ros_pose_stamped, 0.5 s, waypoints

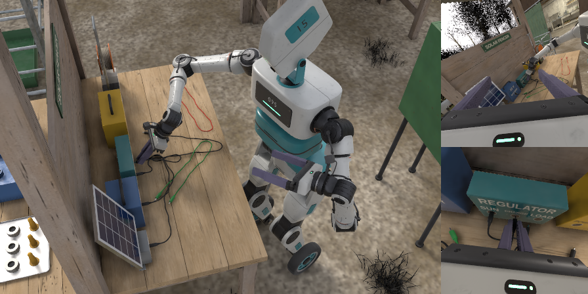R 581 -308 55, 55 -21 -81, -36 -93 0, 12. L 377 236 424, 38 -92 -11, -89 -33 -32, 128. Base. Camera 1057 928 1592, -39 -54 -75, -81 59 0
right_pose: {position: {x: 0.5808, y: -0.3079, z: 0.0554}, orientation: {x: 0.934, y: -0.174, z: 0.306, w: 0.057}}
right_gripper: {position: 0.0116}
left_pose: {position: {x: 0.3766, y: 0.2355, z: 0.4236}, orientation: {x: 0.544, y: -0.508, z: 0.609, w: 0.276}}
left_gripper: {position: 0.1280}
base: {forward: 0.0000, left: 0.0000, turn_left: 0.000}

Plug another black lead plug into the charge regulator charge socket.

right_pose: {position: {x: 0.5893, y: -0.3120, z: 0.0566}, orientation: {x: 0.933, y: -0.174, z: 0.310, w: 0.057}}
right_gripper: {position: 0.0001}
left_pose: {position: {x: 0.3767, y: 0.2355, z: 0.4236}, orientation: {x: 0.544, y: -0.508, z: 0.609, w: 0.276}}
